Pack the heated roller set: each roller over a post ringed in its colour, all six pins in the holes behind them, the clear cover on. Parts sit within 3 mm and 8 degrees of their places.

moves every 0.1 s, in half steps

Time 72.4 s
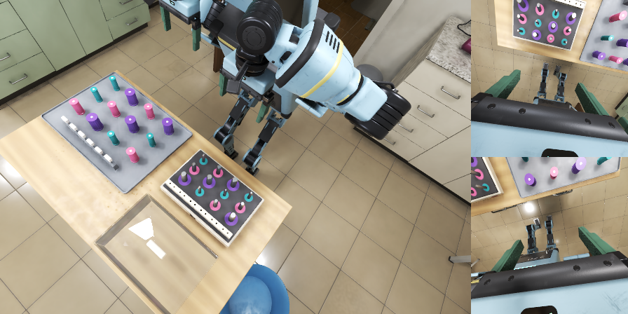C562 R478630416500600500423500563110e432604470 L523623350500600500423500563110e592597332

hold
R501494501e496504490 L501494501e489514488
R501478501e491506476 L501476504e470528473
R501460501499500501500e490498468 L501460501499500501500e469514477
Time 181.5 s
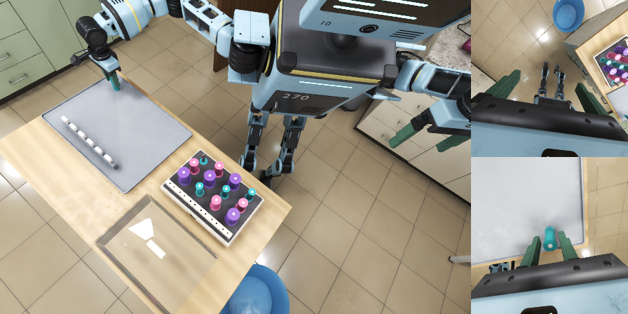C562 R406696427500600500422500563036e468631470 L622608320500600500400500501110e685590345

hold
hold
R500500500500500500476
hold
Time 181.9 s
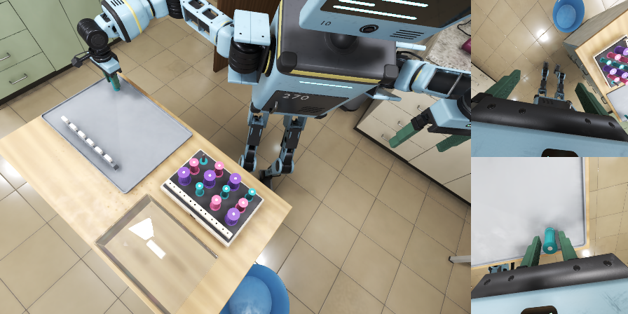C562 R406698427500600500422500563035e468631470 L622608320500600500400500501110e685590345

hold
hold
R500494500
R500472500
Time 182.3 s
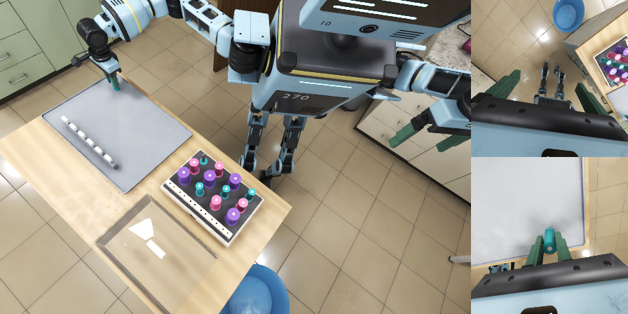C562 R406697427500600500422500563023e468631470 L622608320500600500400500501110e685590345

R500446500
R500420500
R503406497
R516402488
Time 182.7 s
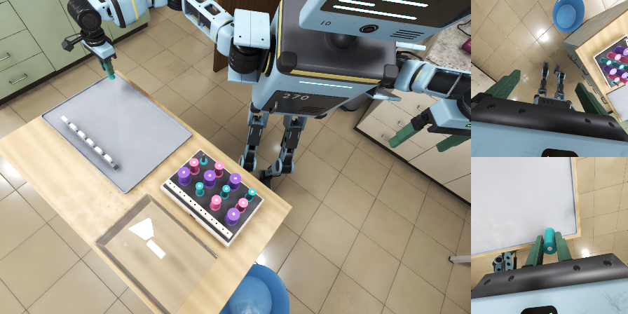C562 R406682427500600500422500563023e469624470 L622608320500600500400500501110e685590345

R532410473e508470503
R553436454
R571466438
R580486430
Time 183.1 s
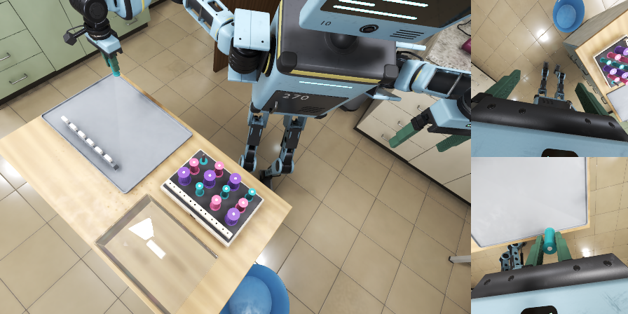C562 R419667416499600501422499563023e471618471 L622608320500600500400500501110e685590345

R583496427
R583500427
R583502427e486502488
R583502427
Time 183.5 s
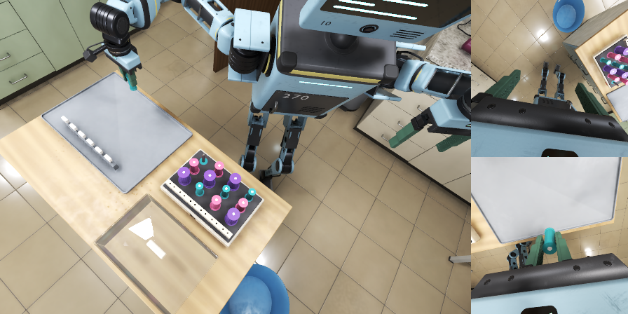C562 R437667400499600501422499563023e470617469 L622608320500600500400500501110e685590345

R583502427
R584502429
R584502429e464500457
R583500427e456504446
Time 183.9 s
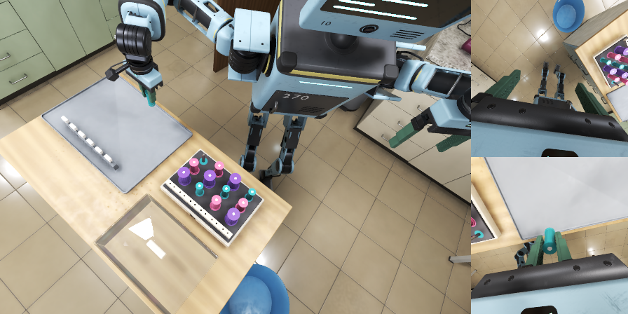C562 R452667387499600501422499563023e464616462 L622608320500600500400500501110e685590345

R583500427
R581500429499500499500
R581502429
R583500427e450520397
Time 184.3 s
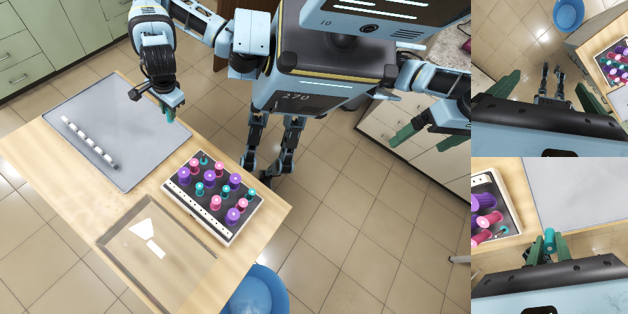C562 R472667369499600501422499563023e453616445 L622608320500600500400500501110e685590345

R584500429e453530383
R581500429499500499500e462538372
R581502429
R580508433
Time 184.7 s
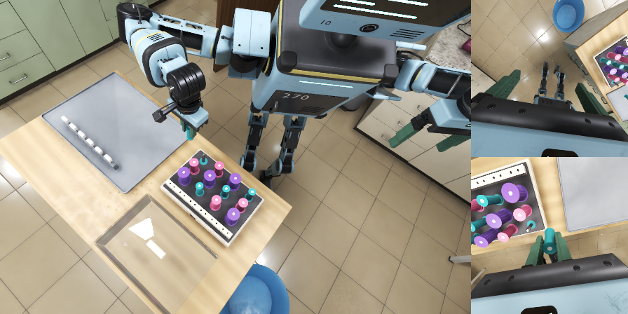C562 R490667353500600500422500563023e445624418 L622608320500600500400500501110e685590345

R572516440
R552524456
R531528475
R515518489
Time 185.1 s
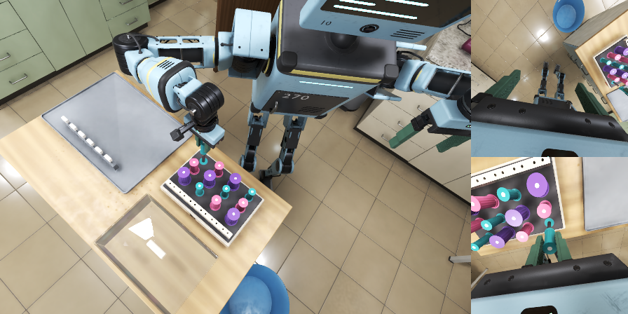C562 R500672345500600500422499563023e445633397 L622608320500600500400500501110e685590345

hold
hold
hold
R497514500
R496526498
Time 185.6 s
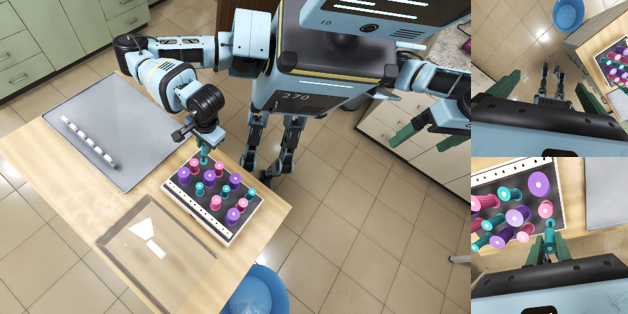C562 R500673345500600500422500563023e445633397 L622608320500600500400500501110e685590345

R499538499
R500544500
R500548500
R500546500
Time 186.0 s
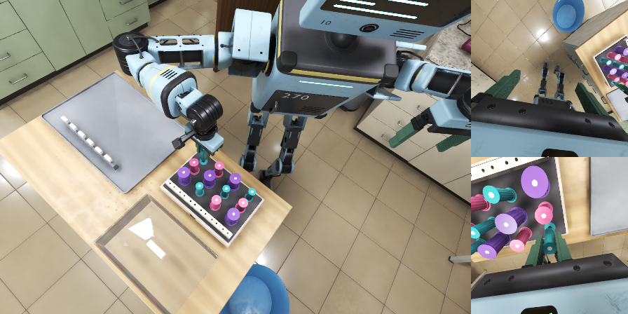C562 R499683345500600500422499563023e445634398 L622608320500600500400500501110e685590345

R500536500
R500526500
R500514500
hold
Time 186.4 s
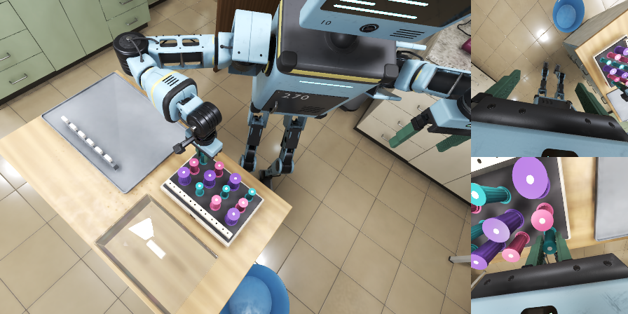C562 R499688345500600500422500563023e445635399 L622608320500600500400500501110e685590345

R500502500
hold
R500502500500500500510
R500502500500500500509
hold
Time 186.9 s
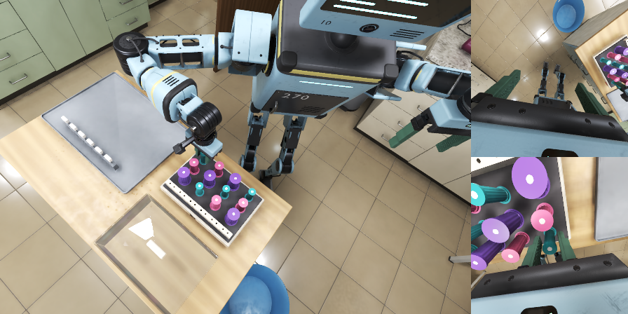C562 R499689345500600500422500563032e445635399 L622608320500600500400500501110e685590345

hold
R500496500
R500472500
R497446500
R485434498500494500500
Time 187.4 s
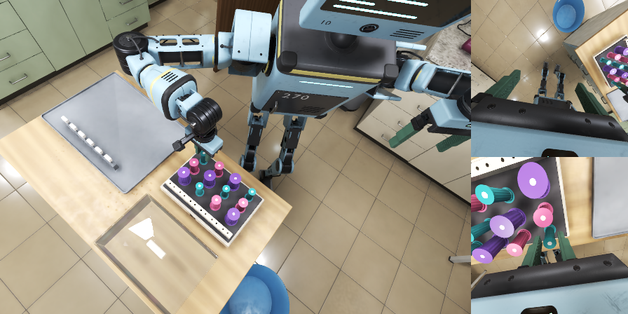C562 R499683345500600500422500563032e445634399 L622608320500600500400500501110e685590345

R468434497500486500500
R452454498500476500500
R441476497500468500500
R436492496500462500500
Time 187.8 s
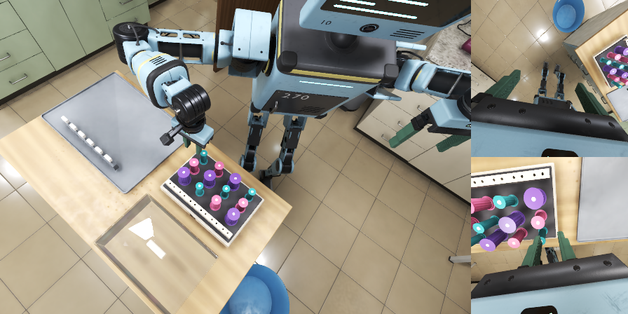C562 R490673344500600500413500549032e444629405 L622608320500600500400500501110e685590345

R435498494500460500500
R435500497501462501500
R435500497501462501500
R435500497500462500500e502492526
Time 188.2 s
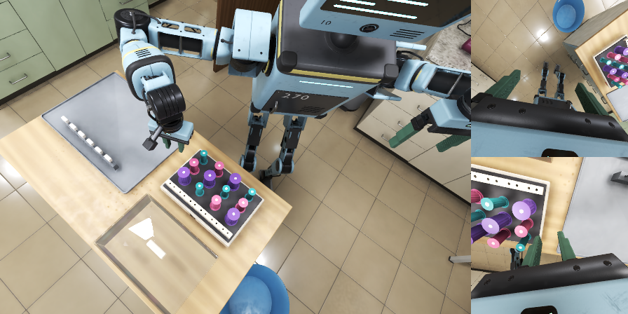C562 R476672343500600500402500522032e444625413 L622608320500600500400500501110e685590345

R435500497499462501503
R435500497499462501500
R436502496500462500500
R436502496500462500500
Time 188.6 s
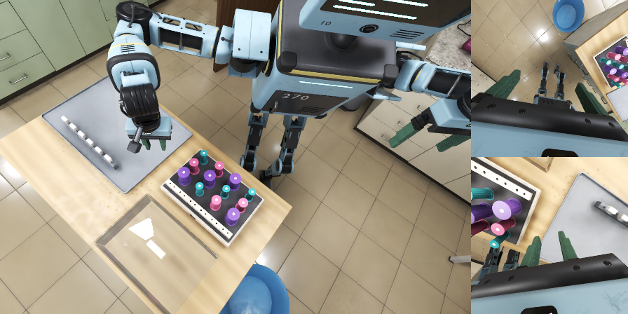C562 R461672343501600500400501494035e445624417 L622608320500600500400500501110e685590345

R435500497500462503500
R435500497500462503500
R435500497500462500500
R436502496500462500500
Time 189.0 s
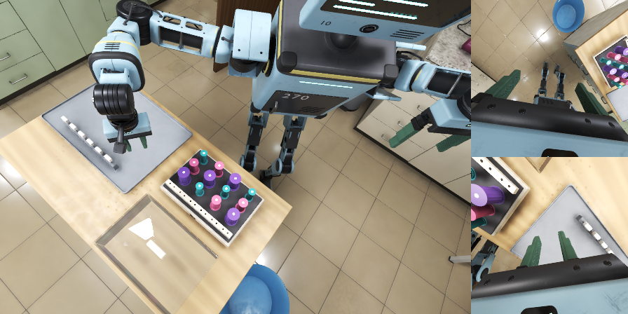C562 R447672342501600500406501466035e445623418 L622608320500600500400500501110e685590345

R436502496499460501500
R438506497499460501500
R438512497501462501500
R439520496501462501500
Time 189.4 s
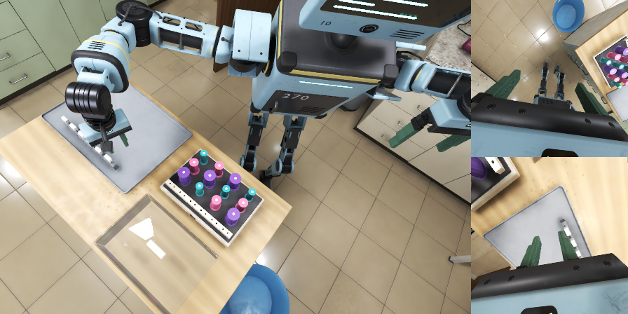C562 R435673342501600500418501443035e445623417 L622608320500600500400500501110e685590345

R442528496499464501500
R448540499499470501500
R458552498500476500500
R473556497
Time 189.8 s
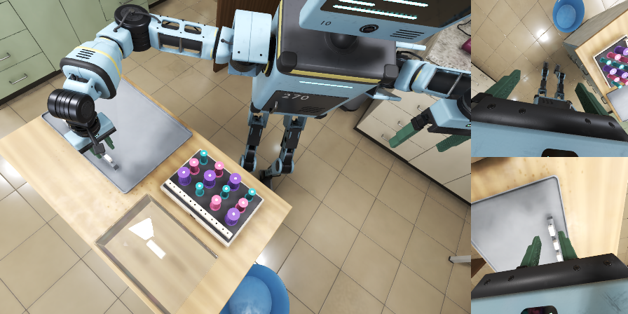C562 R422682341501600500436501423035e444625414 L622608320500600500400500501110e685590345

R487550498499496501500
R497530500
hold
hold
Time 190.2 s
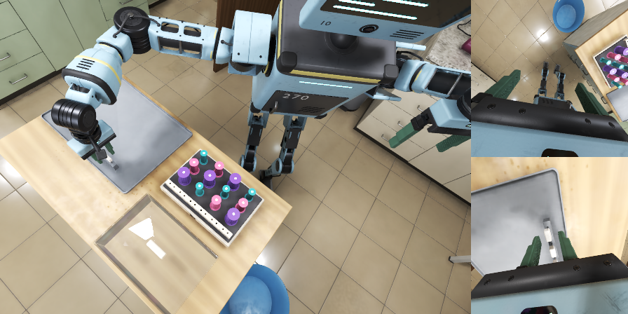C562 R421689341500600500438500422035e444626413 L622608320500600500400500501110e685590345

hold
R503512500500500500497
R506526503500500500487
R506530503
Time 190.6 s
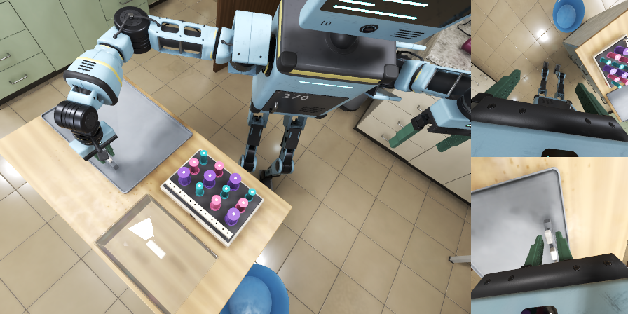C562 R421692341500600500438500422022e444626414 L622608320500600500400500501110e685590345

R501526501
hold
R500504500
hold
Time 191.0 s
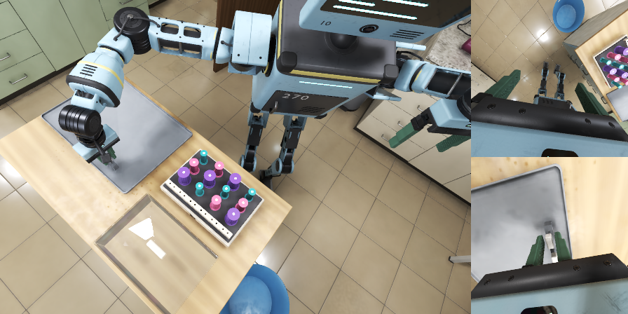C562 R422695341500600500437500422022e444626413 L622608320500600500400500501110e685590345

R500500500500500500478
hold
hold
hold
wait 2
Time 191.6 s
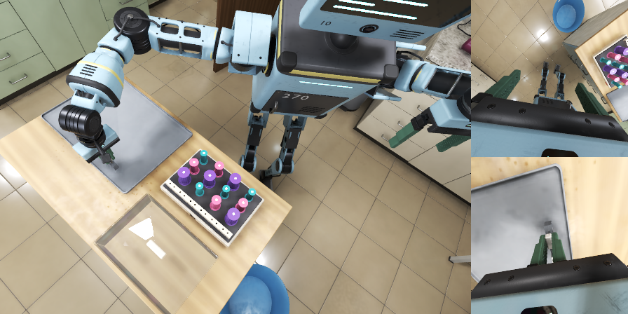C562 R422695341500600500437500422011e444626413 L622608320500600500400500501110e685590345

R500492500
R500478500
R500458500
R500438500e500500506
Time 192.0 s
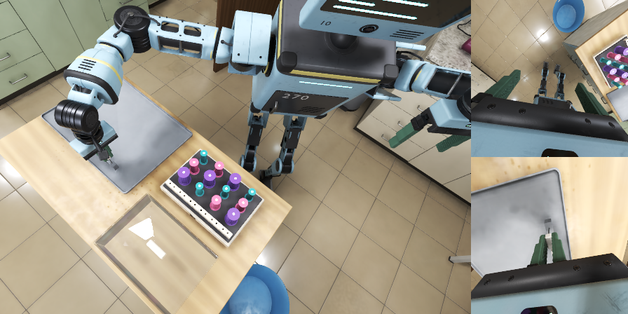C562 R422689341500600500437500422011e444626414 L622608320500600500400500501110e685590345

R503422497e500502503
R510408493e499502493
R531410483
R558428466503500500500
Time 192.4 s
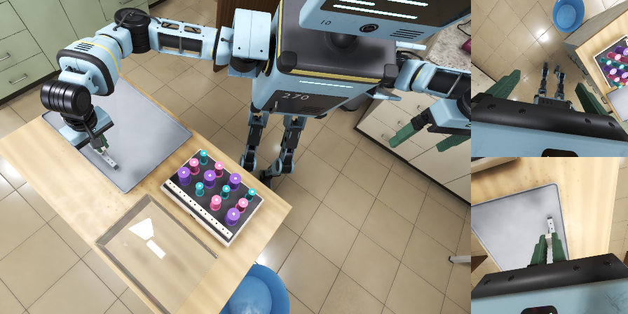C562 R426670339500600500437500422011e444626413 L622608320500600500400500501110e685590345

R582454453
R593478445503500497500
R596494442
R596498442
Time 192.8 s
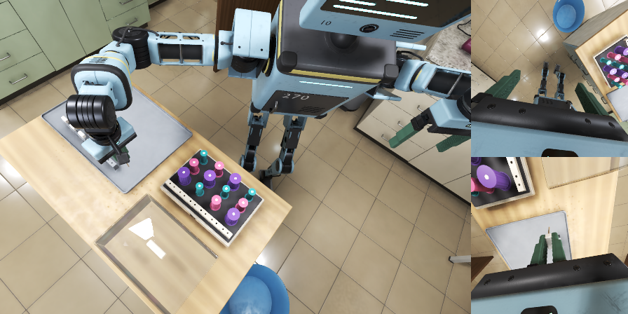C562 R446666327501600502437502422011e445631401 L622608320500600500400500501110e685590345

R596500445501502499500
R598500444503500497500
R598500444e524522419
R596500442501500499500e528514421
